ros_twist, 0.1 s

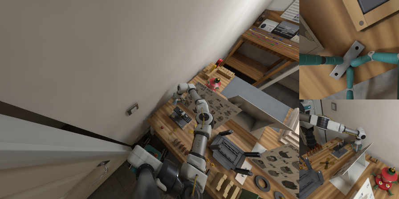R 673 65 -13, -1 0 -100, -31 95 0, 15, tips 0 -20 167, 9 5 165, -10 8 167. Base. Camera 87 32 1023, 39 26 -88, 54 -84 0

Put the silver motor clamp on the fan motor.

twist: {linear: {x: 0.000, y: 0.000, z: 0.000}, angular: {x: 0.00, y: 0.00, z: 0.00}}
gripper: {position: 0.014}
thumb: {thumb_x: 0.000, thumb_y: -0.020, thumb_z: 0.010}
index: {index_x: 0.000, index_y: 0.000, index_z: 0.000}
middle: {middle_x: -0.008, middle_y: 0.019, middle_z: 0.003}
cmd_vel: {linear: {x: 0.000, y: 0.000}, angular: {z: 0.00}}
